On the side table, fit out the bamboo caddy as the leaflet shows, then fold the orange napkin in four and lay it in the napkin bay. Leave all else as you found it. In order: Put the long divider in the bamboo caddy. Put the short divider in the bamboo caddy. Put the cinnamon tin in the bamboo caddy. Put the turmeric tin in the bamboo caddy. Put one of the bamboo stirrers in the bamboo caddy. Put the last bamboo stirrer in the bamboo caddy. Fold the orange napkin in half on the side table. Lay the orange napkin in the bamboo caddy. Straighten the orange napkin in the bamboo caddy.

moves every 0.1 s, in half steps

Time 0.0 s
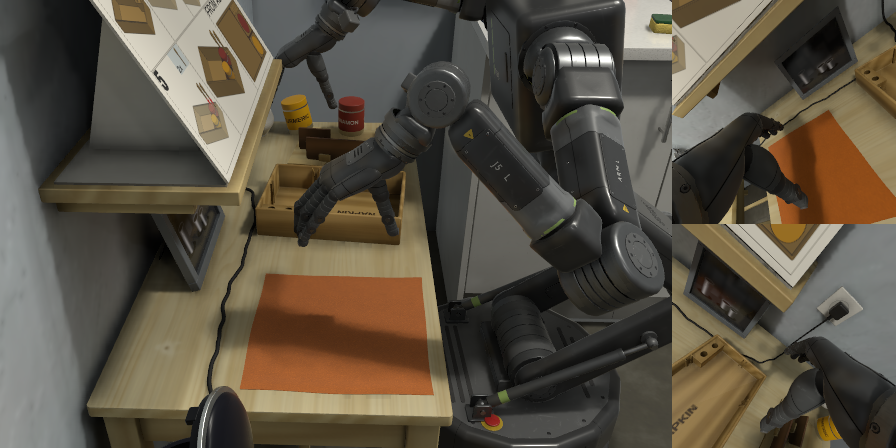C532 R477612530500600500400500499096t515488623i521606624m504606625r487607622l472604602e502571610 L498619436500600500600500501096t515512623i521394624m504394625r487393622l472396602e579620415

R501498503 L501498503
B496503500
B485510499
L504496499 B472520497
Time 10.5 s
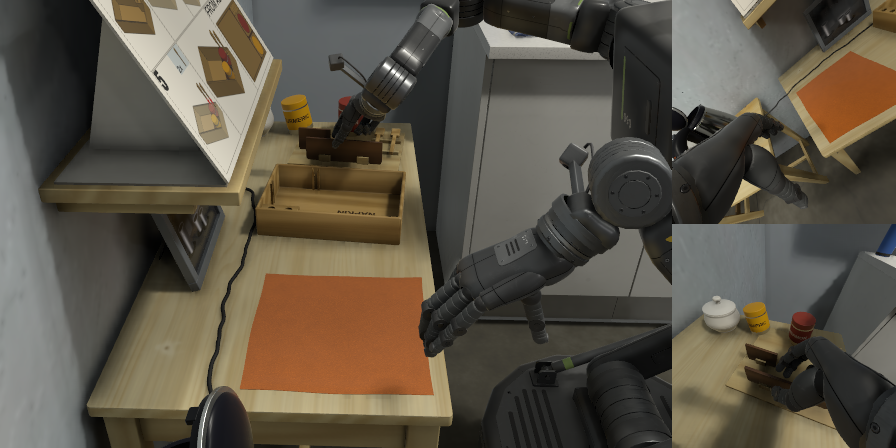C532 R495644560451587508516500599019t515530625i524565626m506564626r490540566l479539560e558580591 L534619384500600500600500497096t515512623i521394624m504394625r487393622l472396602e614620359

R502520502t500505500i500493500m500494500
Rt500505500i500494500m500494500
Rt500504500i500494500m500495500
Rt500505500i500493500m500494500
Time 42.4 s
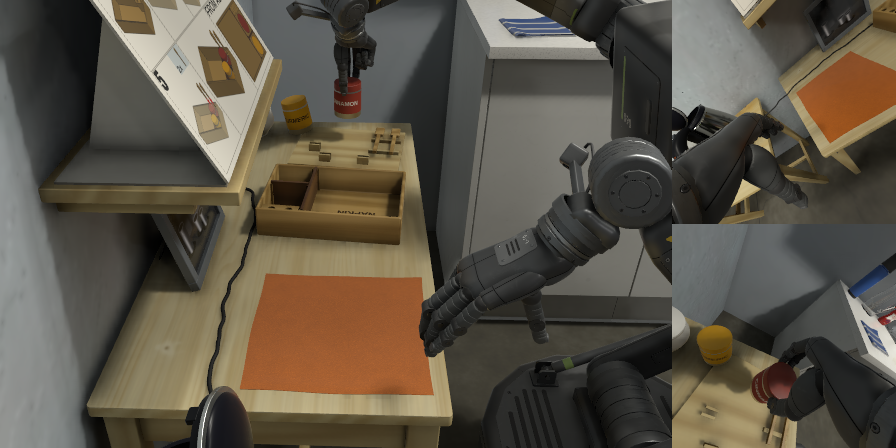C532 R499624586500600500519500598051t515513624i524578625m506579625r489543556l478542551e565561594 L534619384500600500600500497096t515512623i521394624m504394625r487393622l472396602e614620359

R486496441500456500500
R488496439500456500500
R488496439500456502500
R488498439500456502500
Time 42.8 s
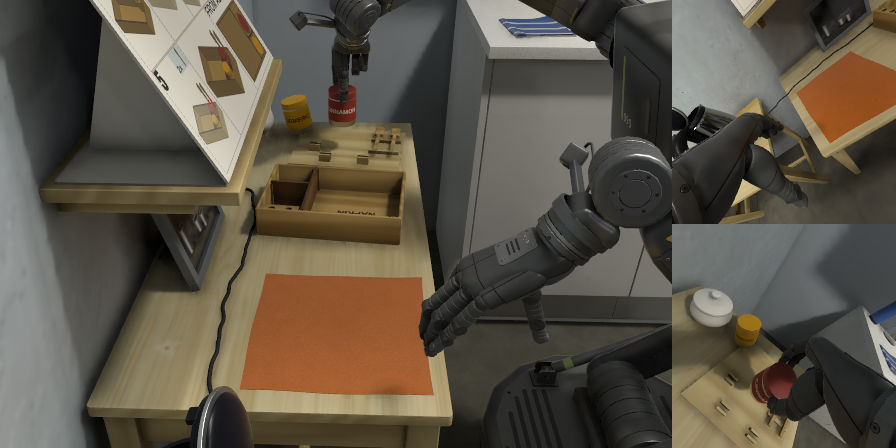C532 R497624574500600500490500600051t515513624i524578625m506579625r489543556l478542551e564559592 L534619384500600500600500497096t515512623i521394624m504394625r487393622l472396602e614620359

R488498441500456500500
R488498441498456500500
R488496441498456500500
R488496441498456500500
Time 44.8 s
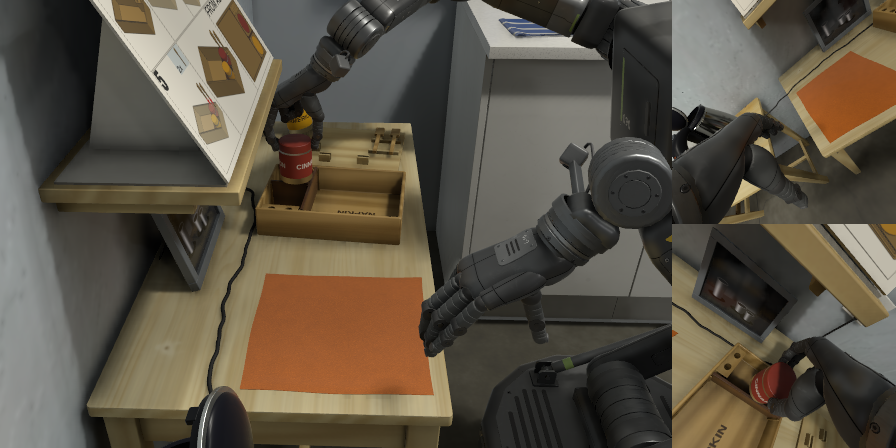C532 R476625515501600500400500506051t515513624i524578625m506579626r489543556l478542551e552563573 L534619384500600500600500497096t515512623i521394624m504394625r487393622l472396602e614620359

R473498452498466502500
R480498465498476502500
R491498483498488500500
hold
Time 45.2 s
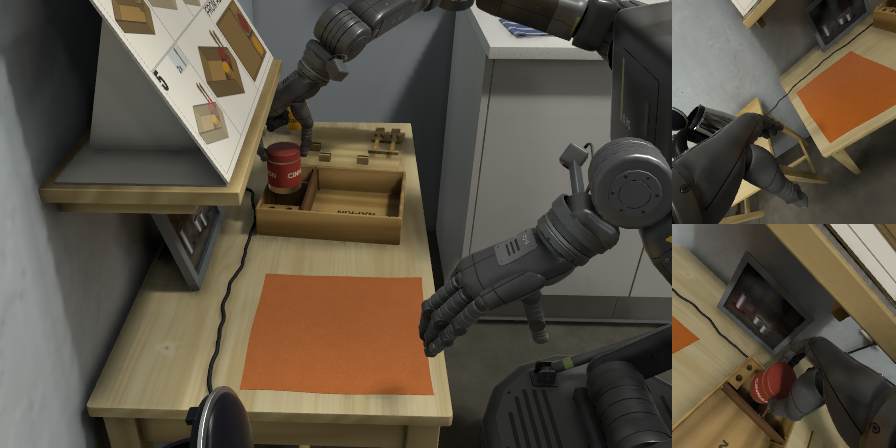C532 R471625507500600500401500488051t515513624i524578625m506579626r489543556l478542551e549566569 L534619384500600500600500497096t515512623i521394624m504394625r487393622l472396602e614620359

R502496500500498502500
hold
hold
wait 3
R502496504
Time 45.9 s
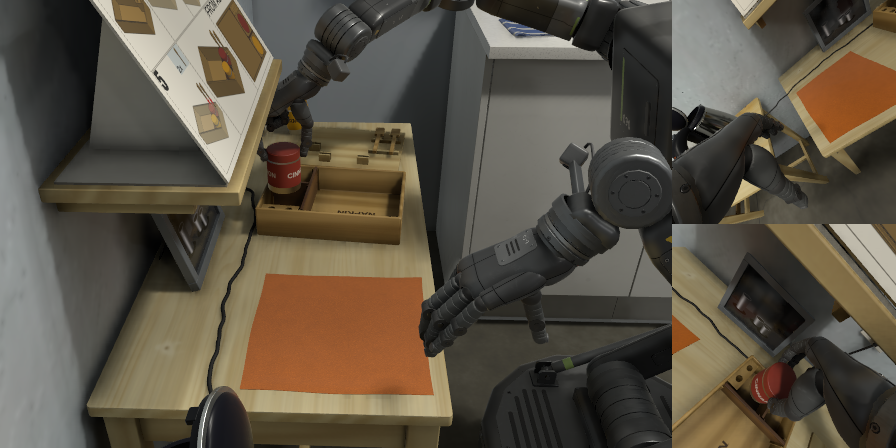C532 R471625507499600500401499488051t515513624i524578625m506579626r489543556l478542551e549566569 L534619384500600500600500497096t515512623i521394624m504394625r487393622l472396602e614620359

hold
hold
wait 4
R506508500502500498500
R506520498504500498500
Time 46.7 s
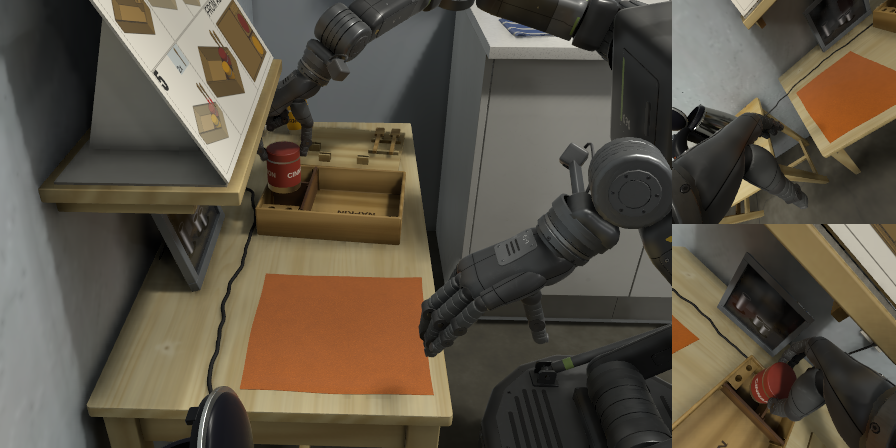C532 R471625508500600500401500488051t515513624i524578625m506579626r489543556l478542551e549566569 L534619384500600500600500497096t515512623i521394624m504394625r487393622l472396602e614620359

R506534496
R504542498
R504550500
R502552502
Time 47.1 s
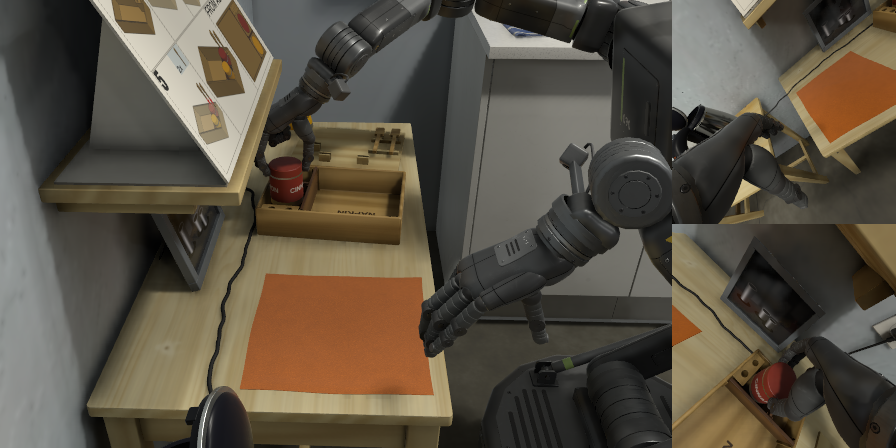C532 R472633507500600502401500488051t515513624i524578625m506579626r489543556l478542551e548570568 L534619384500600500600500497096t515512623i521394624m504394625r487393622l472396602e614620359

R502544502e496516494
R502530502
R502514502
hold
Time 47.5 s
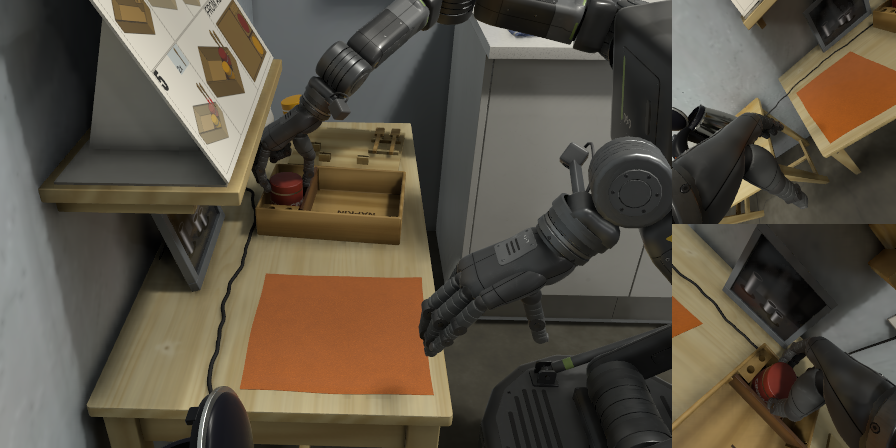C532 R472640507500600502401500488051t515513624i524578625m506579625r489543556l478542551e548572567 L535619384500600500600500497096t515512623i521394624m504394625r487393622l472396602e614620359

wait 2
R502500502t500508500i500496500m500496499
R502498502t500501500i500501500m500500501
Rt500499500m500501500
R504494502
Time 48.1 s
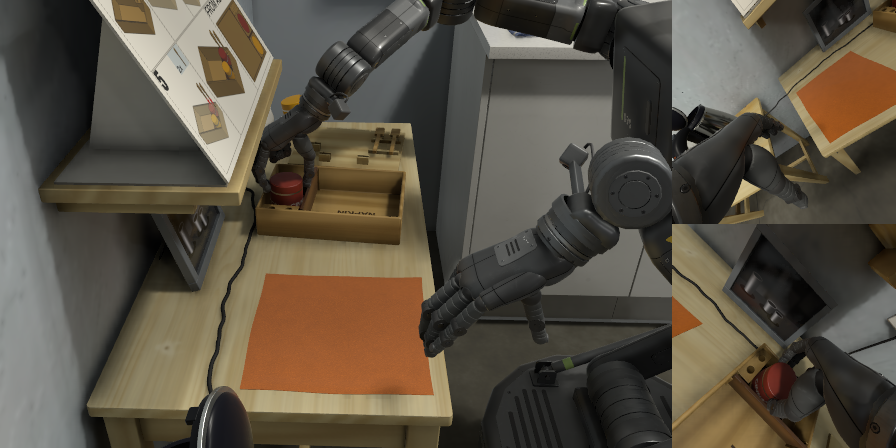C532 R472640507500600502401500488054t515511624i524580625m506580626r489543556l478542551e548572567 L534619384500600500600500497096t515512623i521394624m504394625r487393622l472396602e614620359

R504478502i500501500m500501500
R506458506500502500500
R509446523500510500500t500494500i500507500m500507500r500499501l500499501
R515448545500520500500t500489500i500512500m500512499r500499502
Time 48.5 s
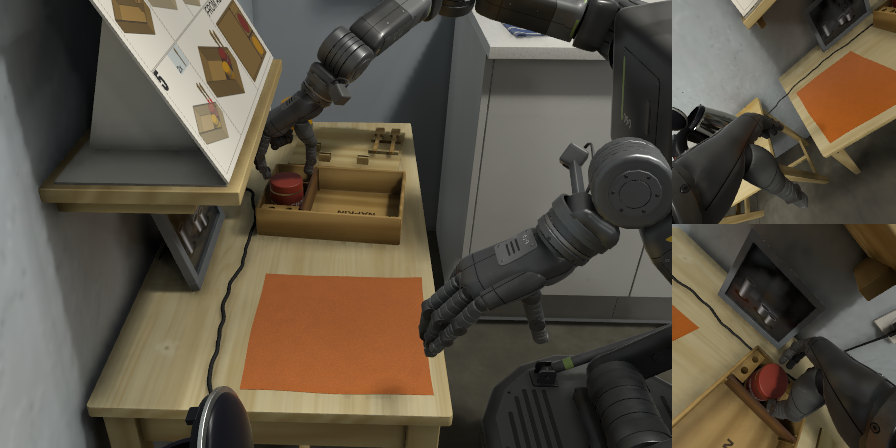C532 R472633509500600502400500492061t515508624i524584625m506584626r490542557l478541551e549569568 L534619384500600500600500497096t515512623i521394624m504394625r487393622l472396602e614620359

R520466569498530500500t500489500i500512500m500513499r500498506l500499504
R523482586498536500500r500499504
R524494592500540500500m500503500l501499506
R524492592500540500500r501498503
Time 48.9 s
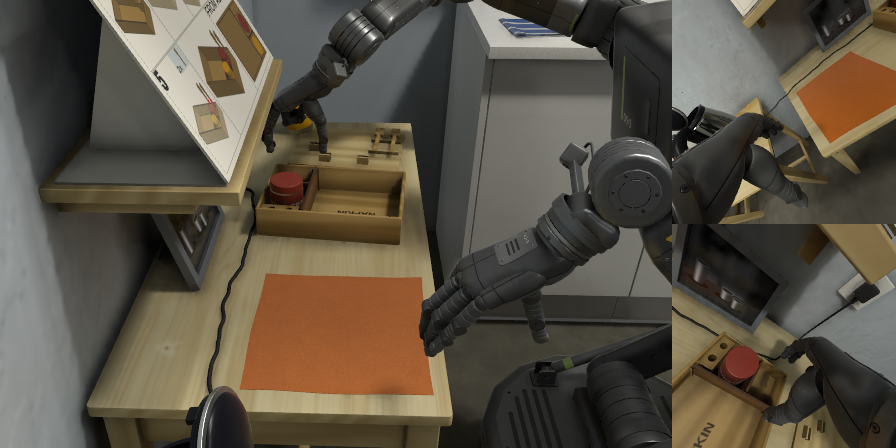C532 R476630525500600501401500515080t515499624i524594625m506594625r490541561l478540557e553565577 L534619384500600500600500497096t515512623i521394624m504394625r487393622l472396602e614620359

R522494594500540498500r501498503l501499504
R518494597500542498500r500499503
R512496599500542498500
R506498599502540496500r500501501e515496523
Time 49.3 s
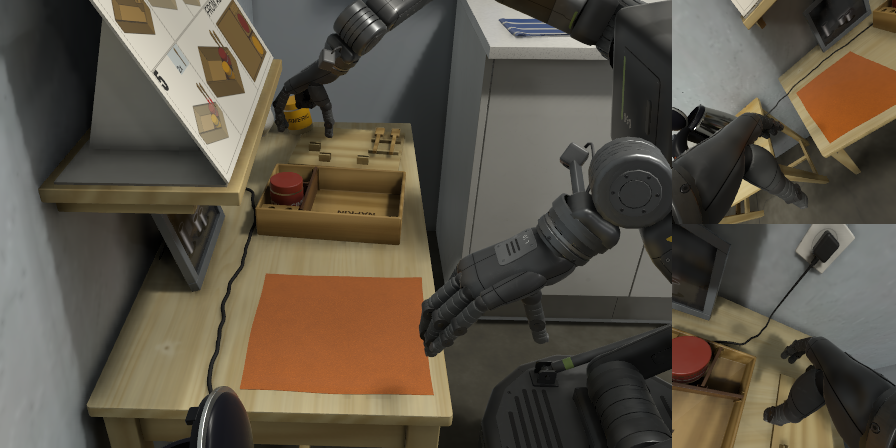C532 R479629541501600500408501539080t515499624i524594625m506594625r490539564l479539559e558563586 L534619384500600500600500497096t515512623i521394624m504394625r487393622l472396602e614620359

R500500598502540494500r500501501e511498517
R493500602502540494500r500501501e505500510
R489502604505540492500
R485500605505540492500
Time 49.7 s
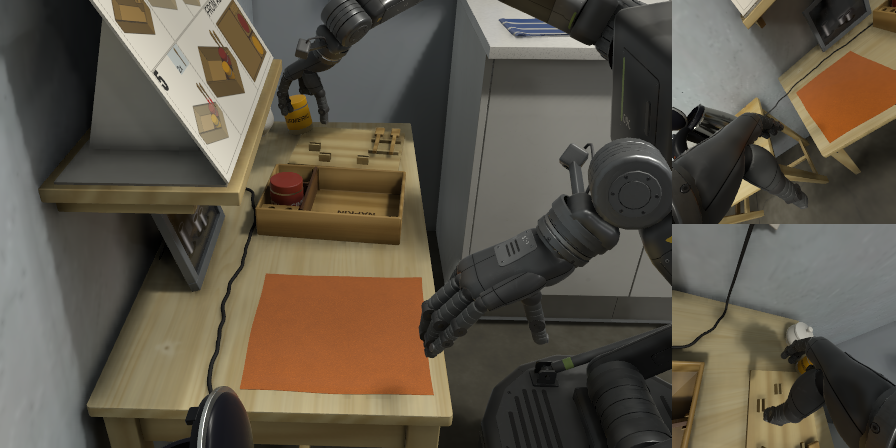C532 R478629562506600501423504564080t515499624i524594625m506594625r490540566l479539559e560563589 L534619384500600500600500497096t515512623i521394624m504394625r487393622l472396602e614620359

R483502605505540490500
R483504605505540492500
R481504607505540492500
R481502605505540492500
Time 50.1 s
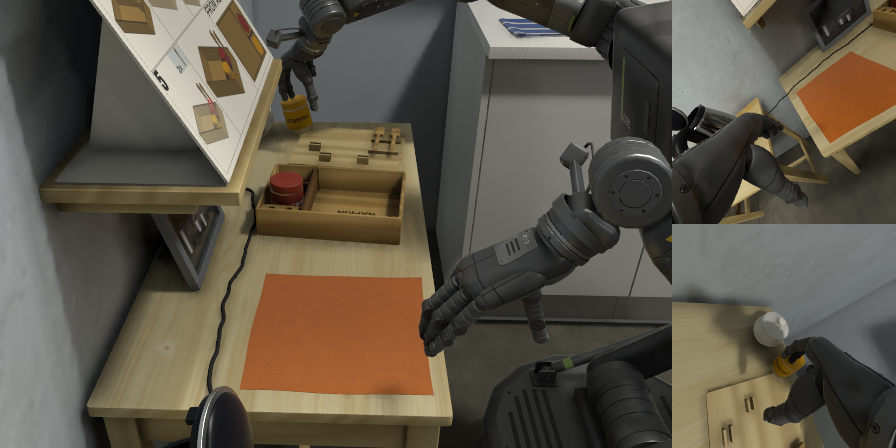C532 R475630580512599501441506580080t515499624i524594625m506594625r490540566l479539559e558567587 L534619384500600500600500497096t515512623i521394624m504394625r487393622l472396602e614620359

R481502601503538490500
R484502597503536492500
R487502579502530494500
R490500557504522496500
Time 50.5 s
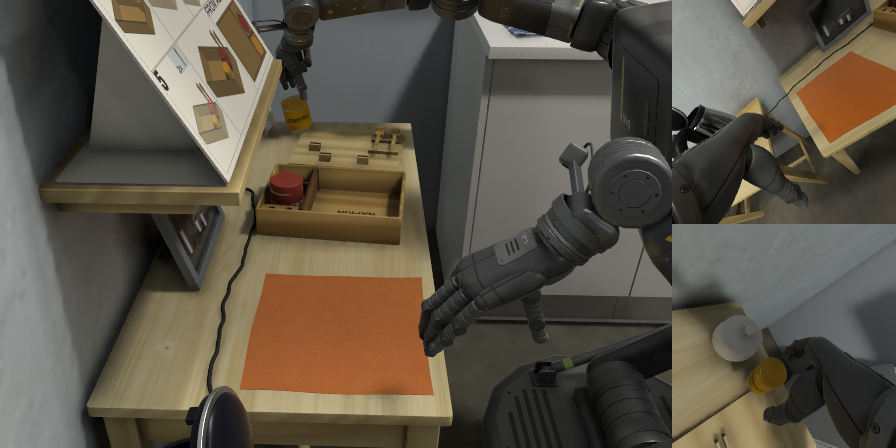C532 R471631599518598499463508593080t515499624i524594625m506594625r490540566l479539559e552573580 L534619384500600500600500497096t515512623i521394624m504394625r487393622l472396602e614620359

R496498532
R501498514502504500500
hold
hold
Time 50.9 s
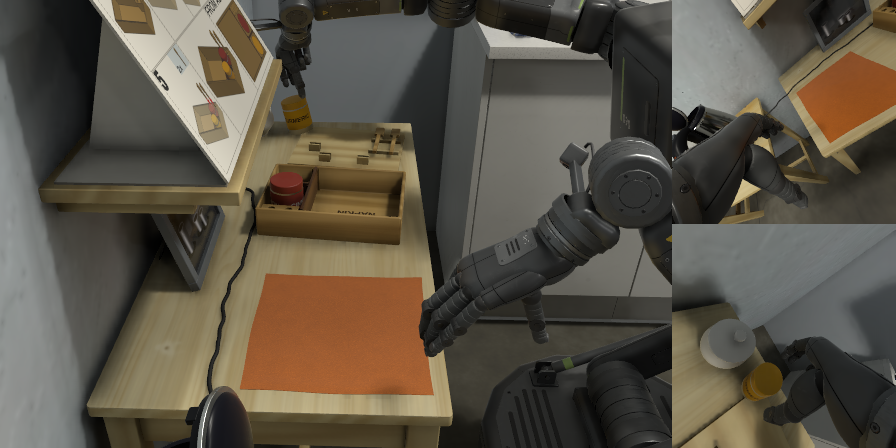C532 R471631602518598499466507594080t515499624i524594625m506594625r490540566l479539559e550576577 L535619384500600500600500497096t515512623i521394624m504394625r487393622l472396602e614620359

hold
hold
hold
R502498500
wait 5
R502498500
hold
hold
R496514502498500498500t500505500i500496500m500495500
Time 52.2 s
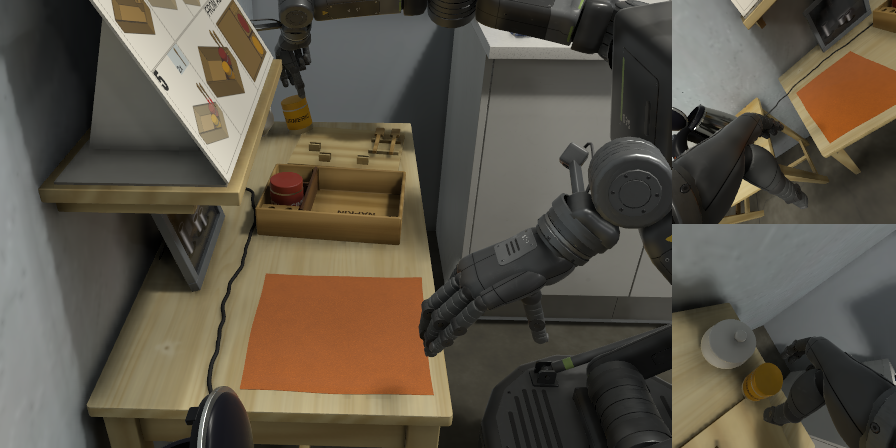C532 R471631601518598499466507594080t515499624i524593625m506594625r490540566l479539559e550576576 L534619384500600500600500497096t515512623i521394624m504394625r487393622l472396602e614620359

R492526503496500494500t500506501i499497500m500498500
R496538502496500494500t500503500m500498500e472556430
R504540500t500506500i500494500m500494500e490534475
R508532501t500510500i500488500m500488500e501510512
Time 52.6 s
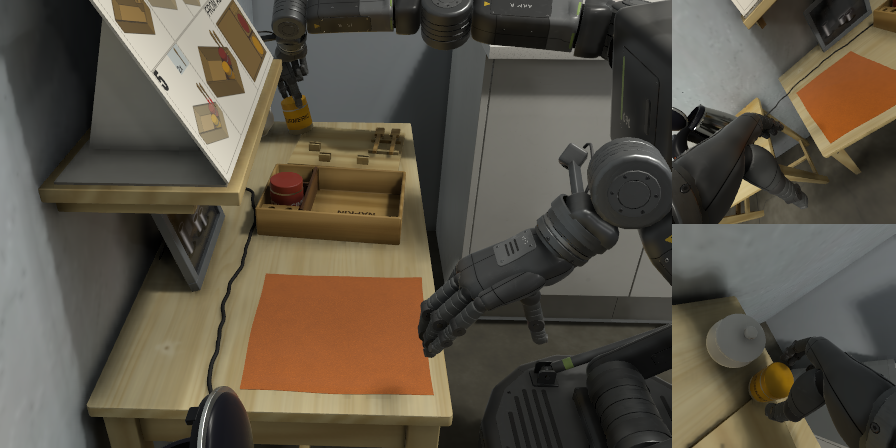C532 R470638601522598498466510594067t515506624i524587625m506588625r490540566l479539559e547584567 L534619384500600500600500497096t515512623i521394624m504394625r487393622l472396602e614620359

Rt500511500i500488500m500488500
Rt500511500i500488500m500488500
Rt500499500i500501500m500488500
R504498500t500504500i500499500m500500499
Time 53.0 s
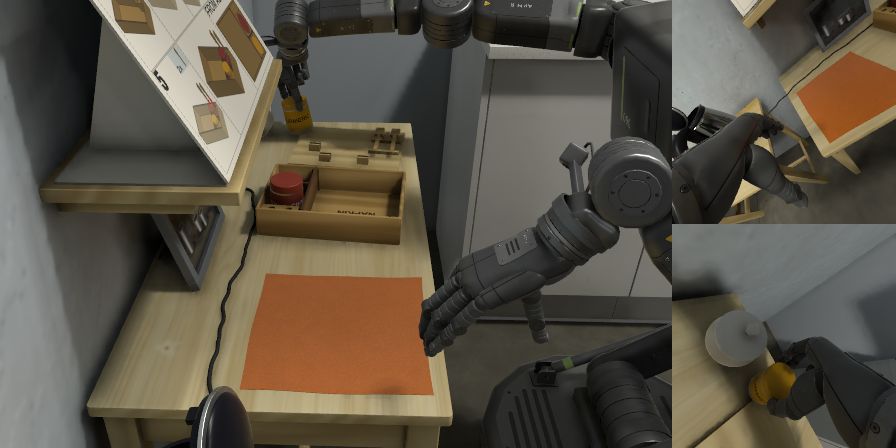C532 R470640602522598498466510594053t515510625i524580626m506577626r490540566l479539559e547584569 L534619384500600500600500497096t515512623i521394624m504394625r487393622l472396602e614620359

R504498500498500500500t501511499i499497500m500500499r500500497l500500498
Rt501517498i499493499m500498498l501500497
Rt500514498m500495499r500500497
Rt500515498i500490499m500492499r500500497l501501497
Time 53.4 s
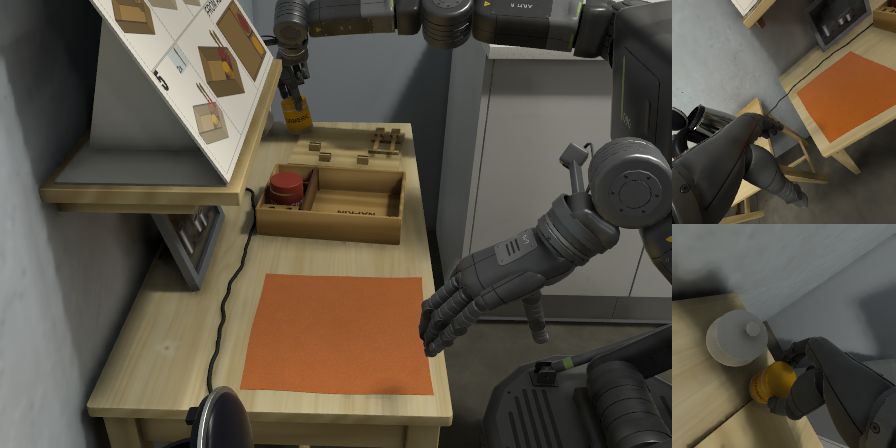C532 R470640601522598497466510594051t515514624i523580625m506579625r490540562l479539557e547584569 L534619384500600500600500497096t515512623i521394624m504394625r487393622l472396602e614620359

R504494502r500500497
R504474502r500500497l500500498
R504448498i499491499m500492498r500500497l500500498
R505420486500494502500
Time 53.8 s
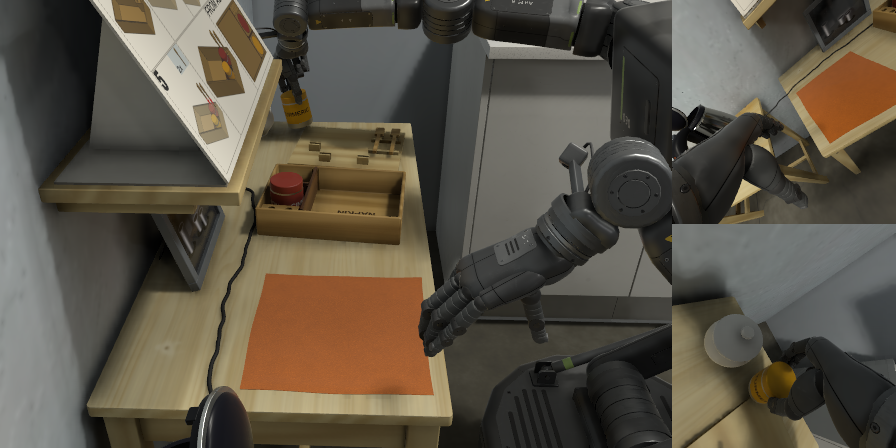C532 R470634601522598497466510594051t515513624i524579626m506579625r490540559l479540554e547582569 L534619384500600500600500497096t515512623i521394624m504394625r487393622l472396602e614620359

R510410471500488504500r500501498l500501498
R515432453499478508500
R518466435497470510500
R519490423495464510500t501515498r499501499l500501499
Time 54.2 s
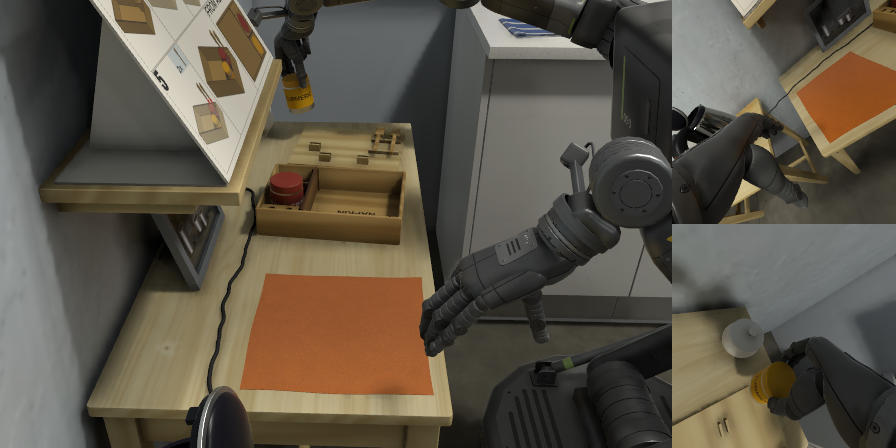C532 R472624591517599500452508587051t515513624i524579626m506578625r490541557l479541552e554568581 L535619384500600500600500497096t515512623i521394624m504394625r487393622l472396602e614620359

R517496415495460510500
R520496411497458512500
R520496411497460512500r500502499
R520496411495460512500
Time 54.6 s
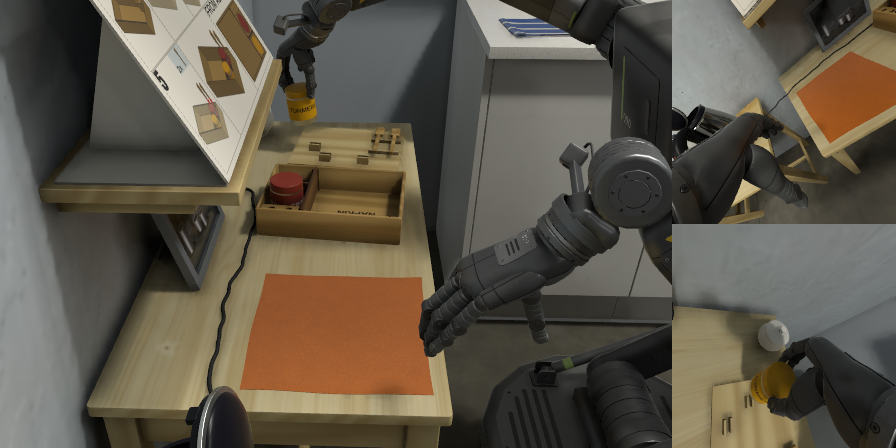C532 R475623575509600502430505571051t515513624i524579626m506578625r490542556l478542551e560563589 L534619384500600500600500497096t515512623i521394624m504394625r487393622l472396602e614620359

R518496411495460510500
R516498413495458510500
R513498417495458508500
R509498418497458508500e500494498
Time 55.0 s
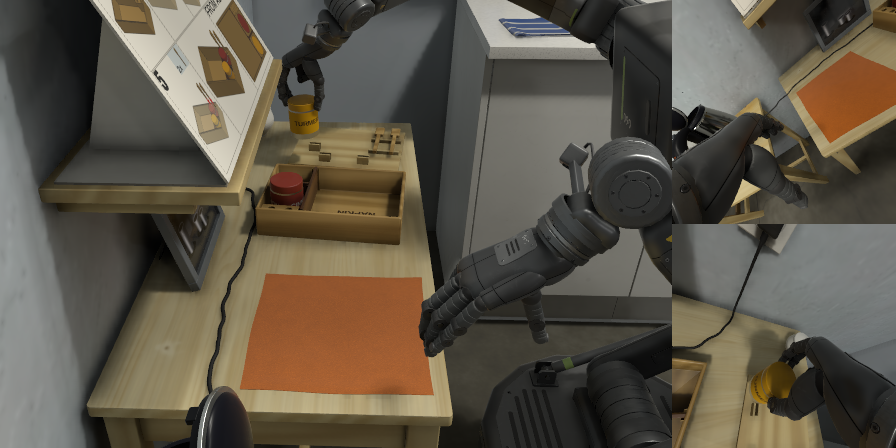C532 R477623558503600501413502549051t515513624i524579626m506578625r490543556l478542551e562562591 L534619384500600500600500497096t515512623i521394624m504394625r487393622l472396602e614620359

R507498420498458506500e497492492
R503498420498458506500
R499500424498458504500
R495500426498458502500
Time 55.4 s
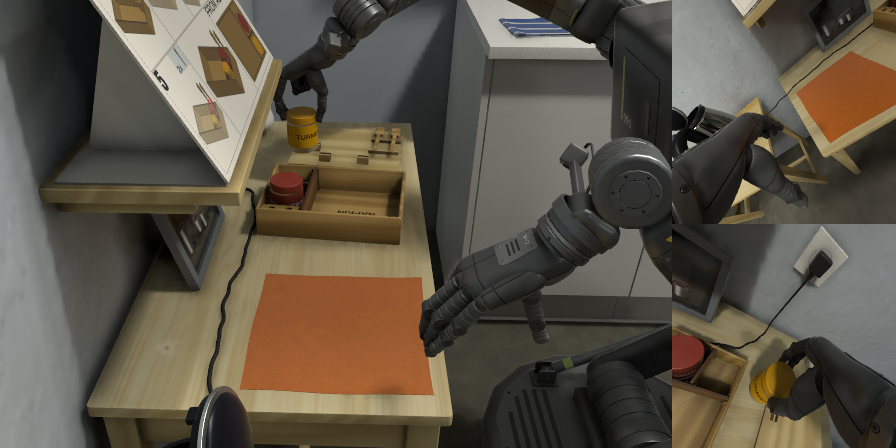C532 R477624543499600501403499523051t515513624i524579626m506578625r490543556l478542551e561561589 L534619384500600500600500497096t515512623i521394624m504394625r487393622l472396602e614620359

R493500425498458500500
R493500429498458500500
R492500431498460500500
R494500443498468502500
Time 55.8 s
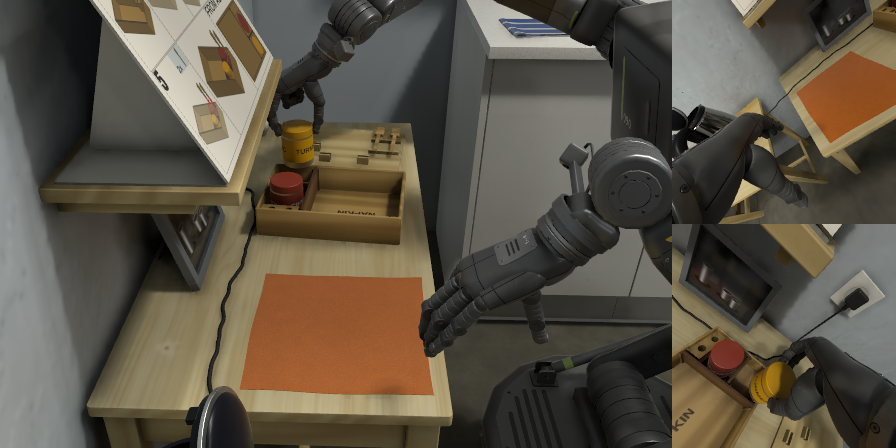C532 R475624529500600500400500497051t515513624i524579626m506578625r490543556l478542551e558563585 L534619384500600500600500497096t515512623i521394624m504394625r487393622l472396602e614620359

R495498458500476502500
R499498478500486500500
R501496492
hold
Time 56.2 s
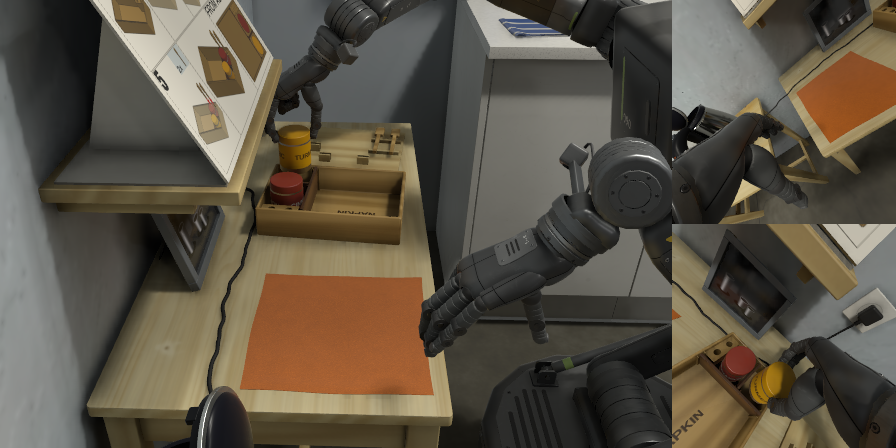C532 R475624524500600500401500488051t515513624i524579626m506578625r490543556l478542551e556565583 L534619384500600500600500497096t515512623i521394624m504394625r487393622l472396602e614620359

hold
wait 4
R500508504498498504500
R498520504
R498536506
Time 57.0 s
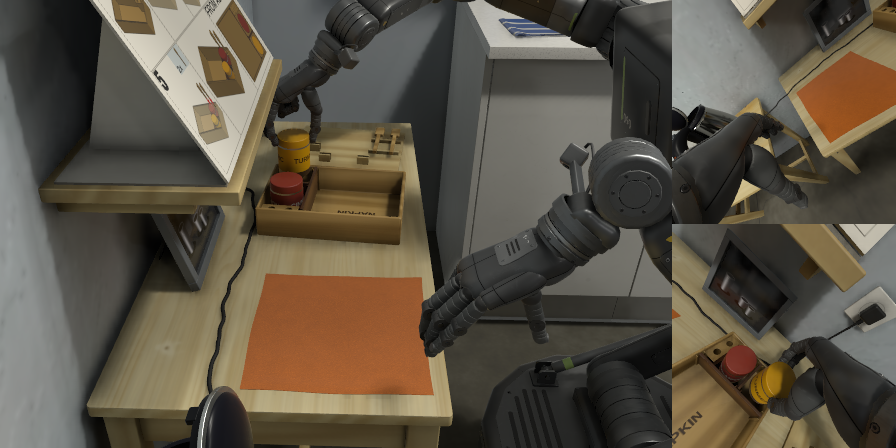C532 R474627525498600499401498487051t515513624i524579626m506578625r490543556l478542551e556566583 L534619384500600500600500497096t515512623i521394624m504394625r487393622l472396602e614620359

R500542504
R500550502500500502500
R502552500
R502544502
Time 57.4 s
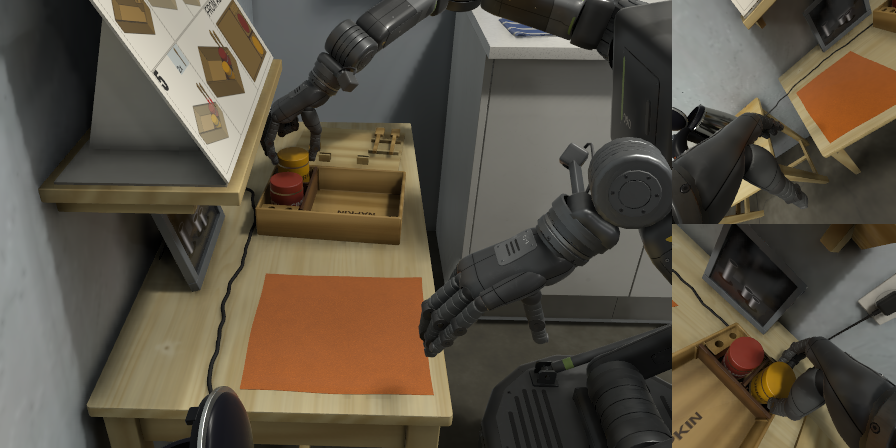C532 R474637525497600499401497487051t515513624i524579626m506578625r490543556l478542551e555570583 L534619384500600500600500497096t515512623i521394624m504394625r487393622l472396602e614620359

R502530502
R502514502
hold
hold
R502498500t501512499i499493499m500495499
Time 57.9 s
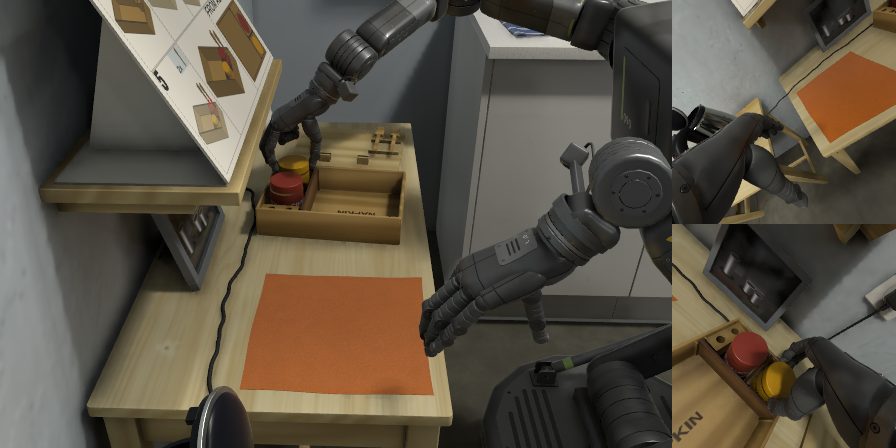C532 R474640525497600499401497487051t515513624i524579625m506578625r490543556l478542551e554572583 L534619384500600500600500497096t515512623i521394624m504394625r487393622l472396602e614620359

R502496500t500504500i500498500m500498500
Rt500499500i500501500m500501500
R502492502
R502476502t500499500i500501500m500501500e502484498
R502456504t500499500i500502500m500501500e504474498
R502444502t500495500i500505500m500505500
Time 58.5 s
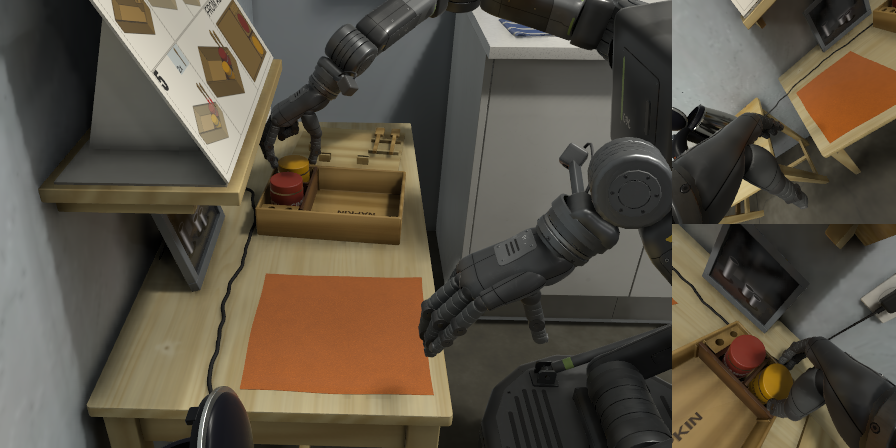C532 R474636525497600499401497487055t515511625i524581626m506580625r490543556l478542551e555570583 L534619384500600500600500497096t515512623i521394624m504394625r487393622l472396602e614620359

R502448502t500491500i500510500m500511500r500499502l500499504
R502466502t500490500i500511500m500512500r500498506l500499503
Rr500499504l501498506
R502496502i499503500r500497504l501499504
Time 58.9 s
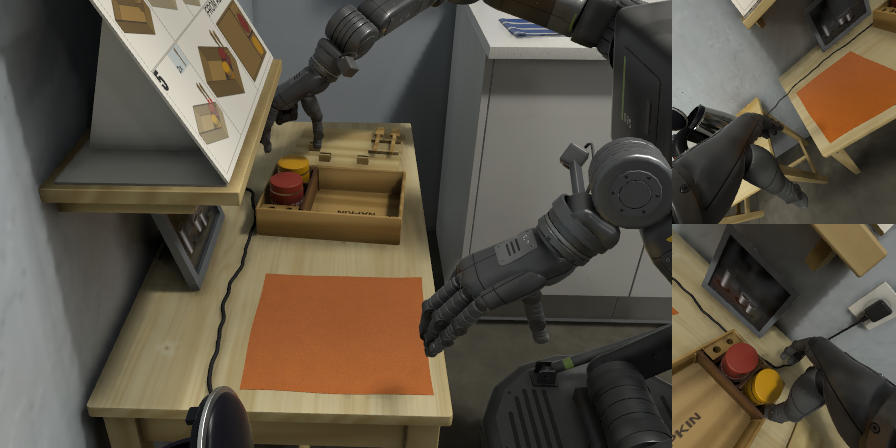C532 R474629525497600499401497487077t515501625i524593626m506592625r490541561l478540555e556567583 L534619384500600500600500497096t515512623i521394624m504394625r487393622l472396602e614620359

Rt500499500r500498504l500500503
Rl500500502
hold
Rr500500501
Rt500499500i499502500m500495499
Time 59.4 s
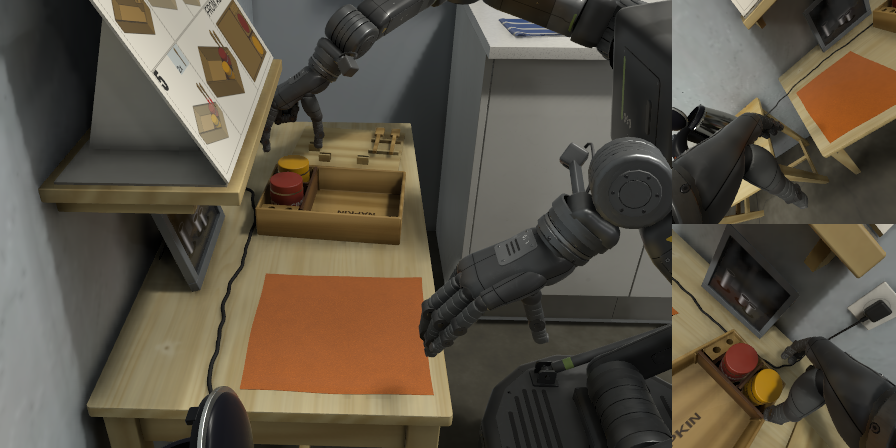C532 R474629525497600499401497487079t515500625i523593626m506593625r490539565l478539559e556567583 L534619384500600500600500497096t515512623i521394624m504394625r487393622l472396602e614620359

Rt500495500i496506500m499477492
Rt500491499i494510499m499456471r500501501
Rt500490499i493509498m500459455
Rm501477460r500501501
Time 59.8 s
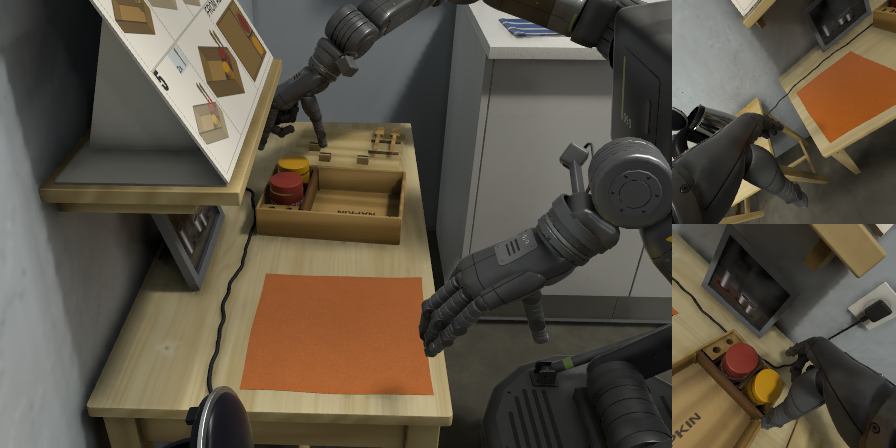C532 R474629525497600499401497487071t515489624i516605624m505546588r490540566l478539559e556567583 L534619384500600500600500497096t515512623i521394624m504394625r487393622l472396602e614620359

hold
hold
Rt500499500
hold
hold
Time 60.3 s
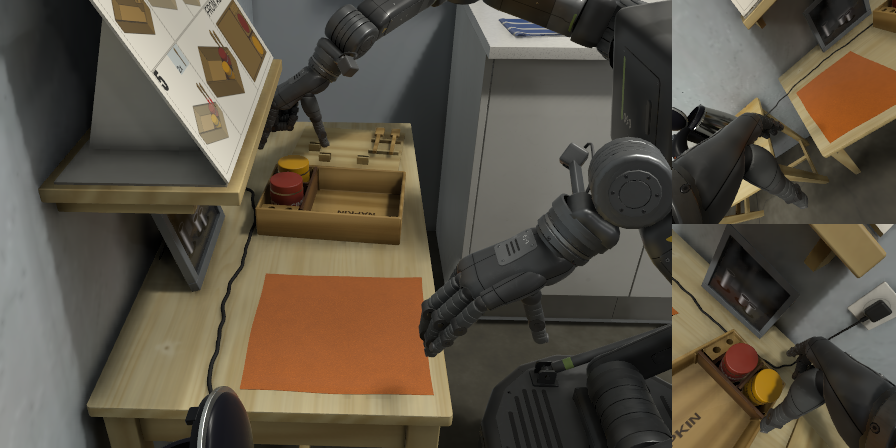C532 R474629525497600499401497487072t515488623i515605624m506543575r490540566l478539559e556567583 L534619384500600500600500497096t515512623i521394624m504394625r487393622l472396602e614620359

R504498504t500501500i500499500
R515498519496502500500t500506501i500494501
R530498538494506500500t500512501i500489501
R548498563490510501500t500514501i500490500
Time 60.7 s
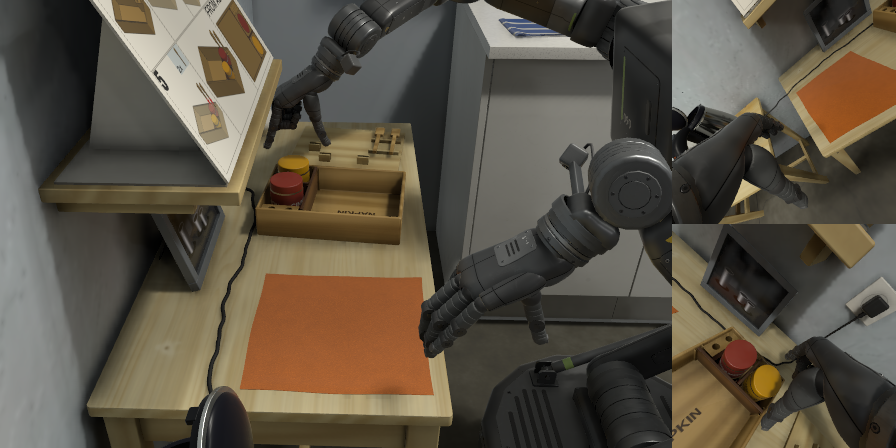C532 R476629528498600497401497489062t515493624i515597626m506543575r490540566l478539559e558567587 L534619384500600500600500497096t515512623i521394624m504394625r487393622l472396602e614620359

R563500580486510501500
R574502593484512501500i500492499
R576502595484512501500t500504499i500489500
R578500597484514501500t500509500i500488500
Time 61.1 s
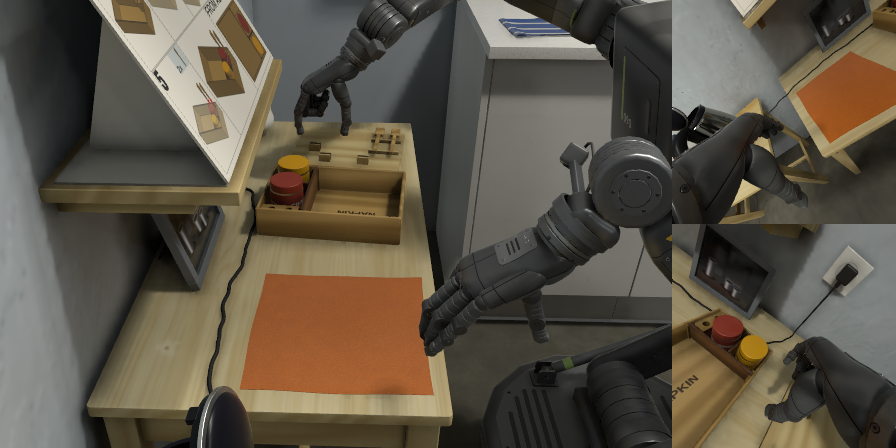C532 R489630543496599488400495497045t515504624i515584625m506543575r490540566l478539559e572569605 L535619384500600500600500497096t515512623i521394624m504394625r487393622l472396602e614620359

R578500595484514501500t500512500i500488500e603522581
R578502595484512501500t500510500i500488500e613524575
R578502597484512501500t500509500i500489500
R578502597482512501500t500509500i500495500
